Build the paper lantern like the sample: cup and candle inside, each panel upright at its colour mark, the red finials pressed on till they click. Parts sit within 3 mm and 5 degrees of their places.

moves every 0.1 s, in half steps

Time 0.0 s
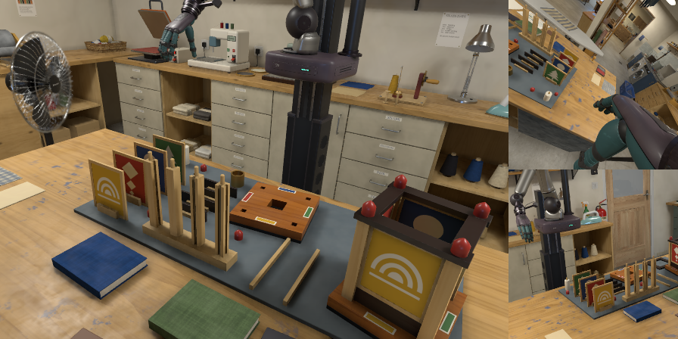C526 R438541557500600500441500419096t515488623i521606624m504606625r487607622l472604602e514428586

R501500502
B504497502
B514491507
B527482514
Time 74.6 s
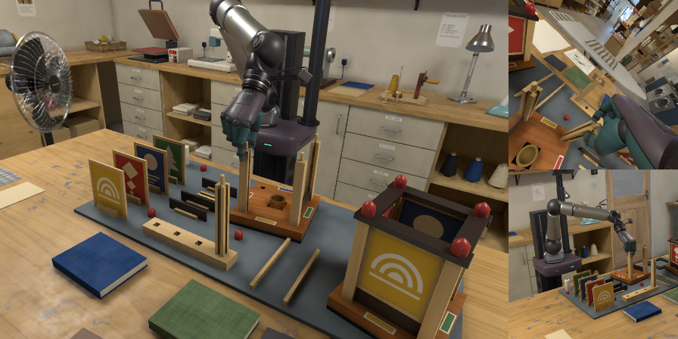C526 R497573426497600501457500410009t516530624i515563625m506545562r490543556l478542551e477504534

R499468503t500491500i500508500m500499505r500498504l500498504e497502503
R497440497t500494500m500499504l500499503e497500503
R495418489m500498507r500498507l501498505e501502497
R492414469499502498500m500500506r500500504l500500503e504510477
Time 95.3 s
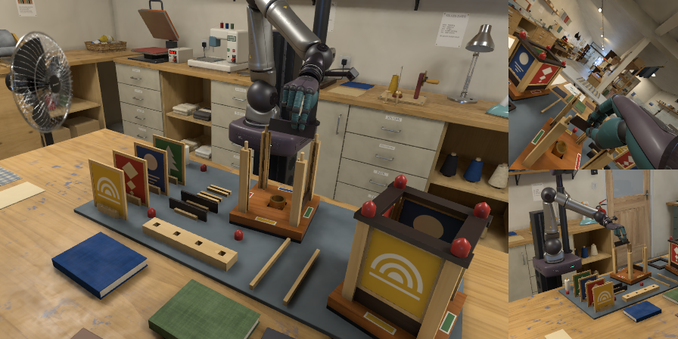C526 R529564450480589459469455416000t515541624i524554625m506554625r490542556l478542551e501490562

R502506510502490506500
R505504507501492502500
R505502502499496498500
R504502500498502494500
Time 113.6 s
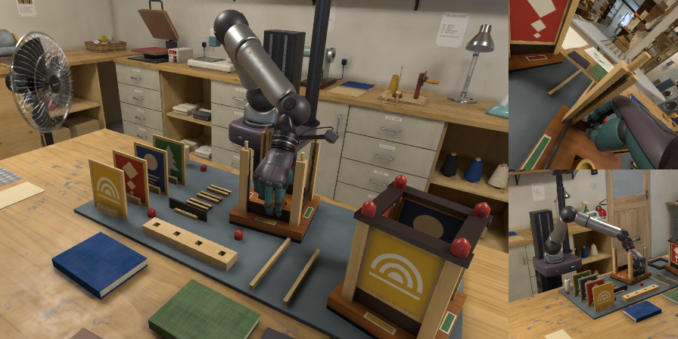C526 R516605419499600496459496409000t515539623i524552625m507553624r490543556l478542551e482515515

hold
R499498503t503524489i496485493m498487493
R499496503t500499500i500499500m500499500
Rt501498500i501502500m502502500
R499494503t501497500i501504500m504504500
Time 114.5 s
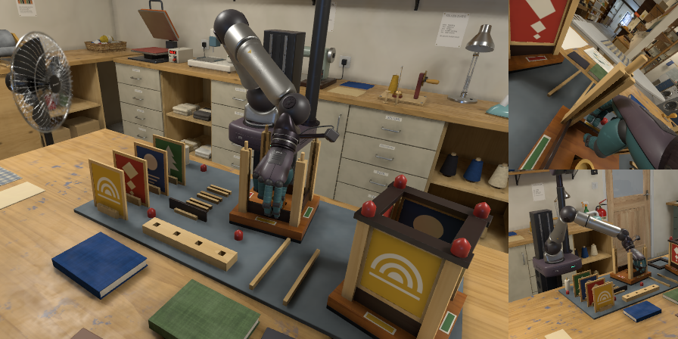C526 R516604419499600496459496409022t515528624i524565625m507564625r490542560l478541554e482515515

R489442505r500497504l500500503
R483414505500502500500r500498504
R477382507r500499504l500500502
R471360508e490466549
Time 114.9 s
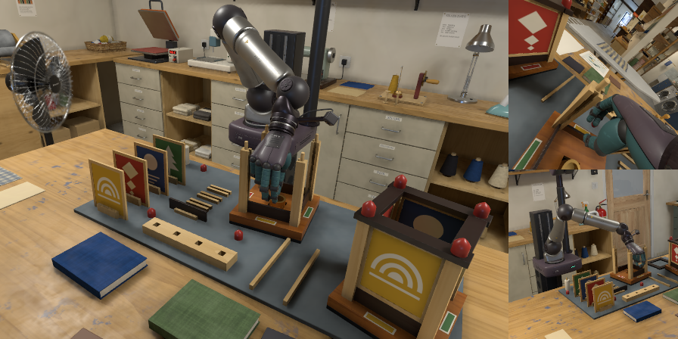C526 R513592419499600496459496409021t515529624i524565625m507564625r490540564l478540558e481511520

R463348511502502499500r500500502e488468550
R455346512l501500501e487472548
R440360516502504499500m499500500e487476547
R425380518502504499500l501499501
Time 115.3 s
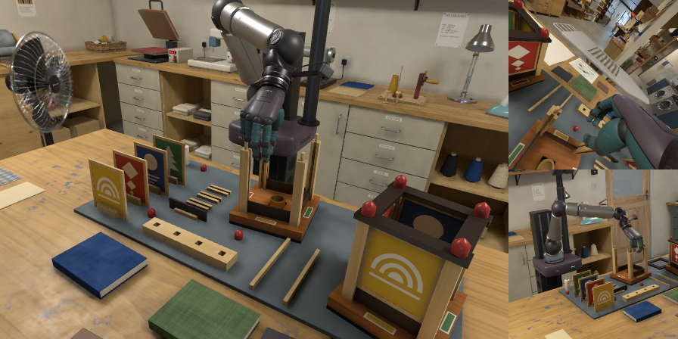C526 R507567420499600497458497410021t515529624i524565625m507564625r490540566l479540559e479506529

R411422521502506499500
R403464522502506499500
R407520521502506499500
R415566520e465508519
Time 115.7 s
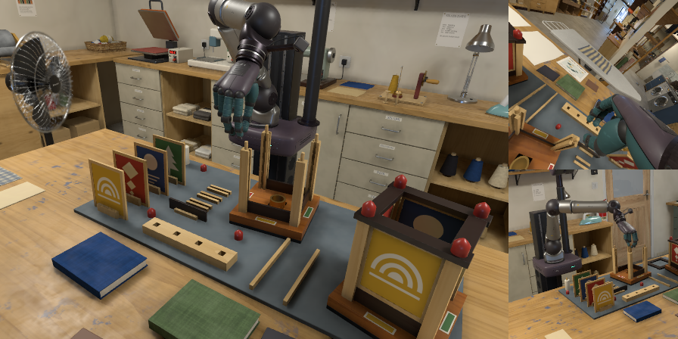C526 R492559424500600498455498411021t515529624i524565625m506565625r490540566l479539560e475504536

R423604518502504499500e461516510
R423626518502504499500e460520501
R423638518502506499500e461524494
R423642518e462528487
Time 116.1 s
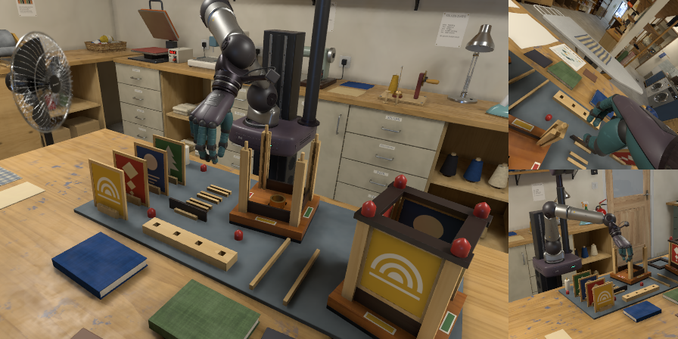C526 R480575426500600499453499412021t515529624i524565625m506565625r490540566l479539560e469507537

R428642519500504500500e463532483
R433636517500504500500e465536478
R451622513e473534472
R470602510e482532471
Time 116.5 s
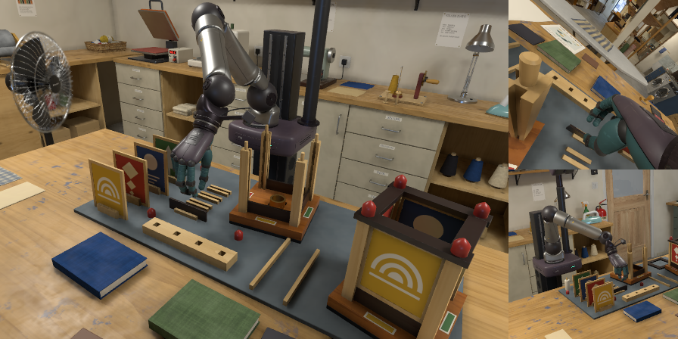C526 R468601428500600500450500413021t515529624i524565625m506565625r490540566l479539560e463512534

R487576505
R495554504
R499530503
hold
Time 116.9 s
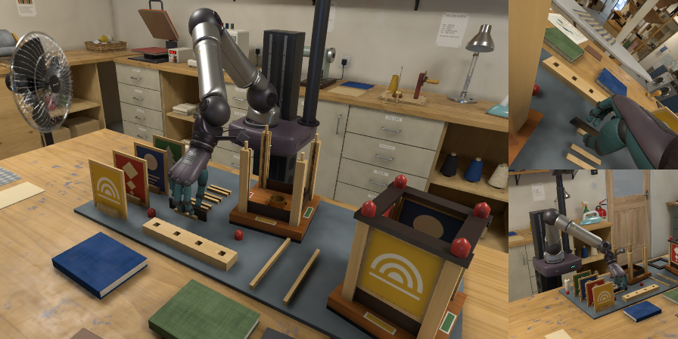C526 R466612429500600500450500413021t515529624i524565625m506565625r490540566l479539560e462515530

hold
R499500503
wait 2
Rt500505500i500495500m500496500
hold
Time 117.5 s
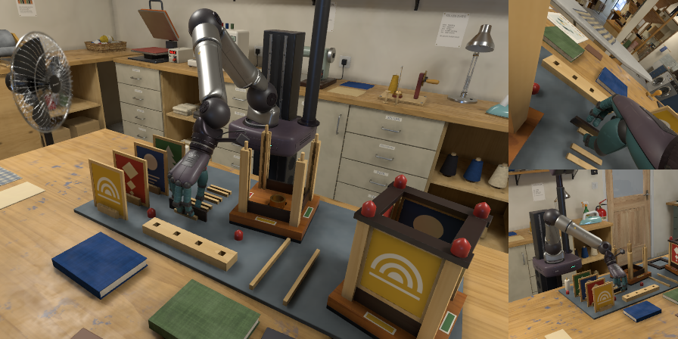C526 R466612429500600500450500413019t515530625i524563625m506564625r490540566l479539560e462516530

Rt500505500i500495500m500496500
Rt500505500i500495500m500496500
Rt499505500i500495500m500496500
Rt499505500i500494500m500495500
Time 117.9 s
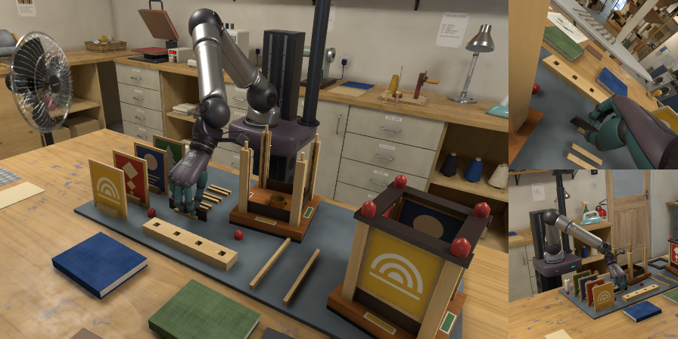C526 R466612429500600500450500413006t515537625i524557626m506558625r490540566l479539560e462516530

Rt500505500i500494500m500495500
Rt500500499i499499499m500495500
Rt501511496i498493497m500496498
Rt504532485i496484493m499488492r500500498l500501498
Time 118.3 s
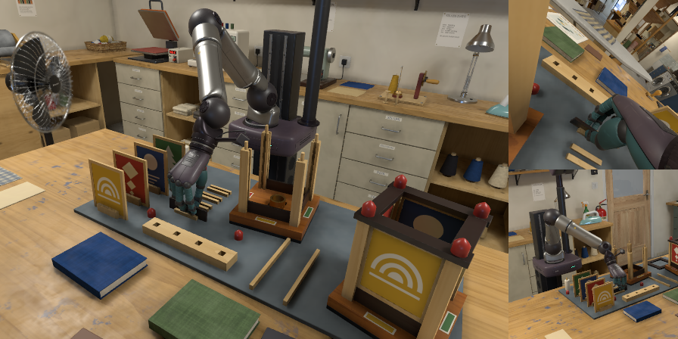C526 R466612429500600500450500413002t515537625i524554625m506554626r490540566l479539560e462516530

Rt507547471i494476488m498480487r500500497l501500497
Rt508550465i492473485m498477484r500500497l501500497
Rr500500497l501500497
Rt508548466r500500497
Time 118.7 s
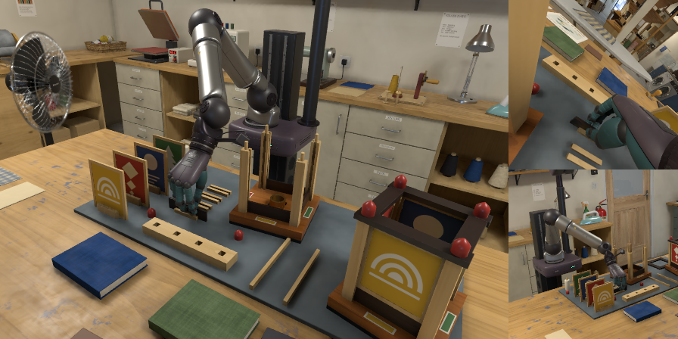C526 R466612429500600500450500413000t515540624i525554626m507554625r490540563l479539556e462516530

Rr500500497l500500498
Rr500500497l500500498
hold
Rr500501497l500501498
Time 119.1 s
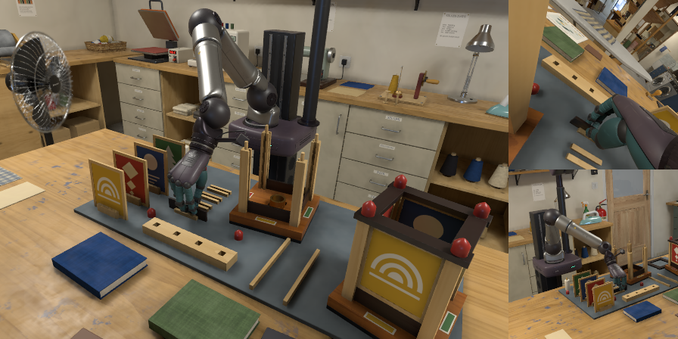C526 R466612429500600499450500413000t515541624i525554626m507554625r490539559l479540553e462516530

R501496502
R501486502
R502470504r500501499l500501499
R504448505500496500500
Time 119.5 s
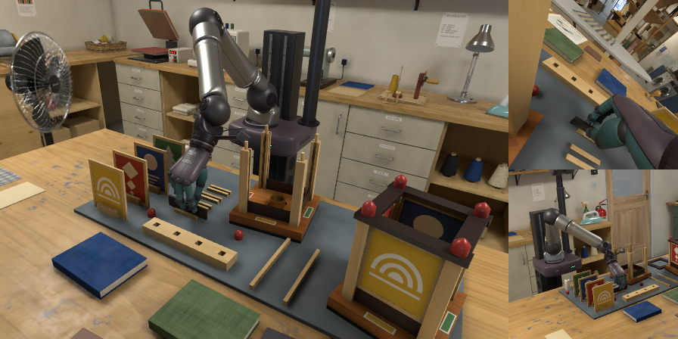C526 R466611429500600500450500413000t515541624i525554626m507554625r490540557l478541552e462515530

R510430509499488503500
R518424512495476504500r500501499l500501499e495478545
R528428516493464505500
R534434519491456504500
